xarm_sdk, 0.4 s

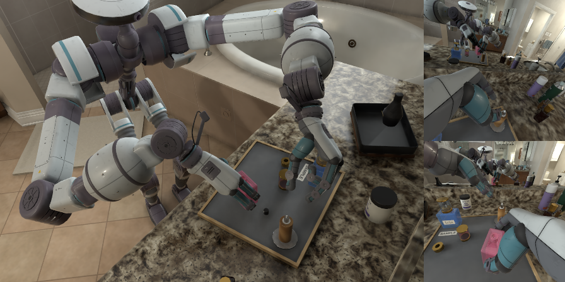R 789 39 71, -1 50 -87, 100 3 1, 67, tips 21 12 153, 30 99 154, 6 100 154. L 933 109 166, 18 -68 -71, -95 -30 5, 15, tips 22 -33 153, 23 -83 155, 8 -55 93. Camera 1270 -264 809, -65 31 -69, 52 85 -10
right.set_servo_cartesian([788.9, 39.4, 70.9, 179.4, -29.8, 92.1])
right.set_gripper_position(476)
right.move_thumb(21.1, 12.4, 153.2)
right.move_index(29.8, 99.0, 154.4)
right.move_middle(5.8, 99.8, 154.2)
left.set_servo_cartesian([933.5, 109.3, 166.0, 175.8, -44.7, -69.4])
left.set_gripper_position(108)
left.move_thumb(21.5, -33.1, 152.8)
left.move_index(23.1, -82.7, 154.9)
left.move_middle(8.3, -54.6, 93.0)

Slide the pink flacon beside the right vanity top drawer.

right.set_servo_cartesian([783.6, 26.9, 64.9, 180.0, -30.0, 94.2])
right.set_gripper_position(371)
right.move_thumb(22.4, 31.8, 151.4)
right.move_index(29.7, 85.2, 152.6)
right.move_middle(5.9, 93.2, 153.1)
left.set_servo_cartesian([933.3, 110.5, 166.0, 175.8, -44.7, -69.3])
left.set_gripper_position(111)
left.move_thumb(21.4, -32.5, 153.3)
left.move_index(23.0, -83.2, 154.9)
left.move_middle(8.3, -54.1, 93.0)
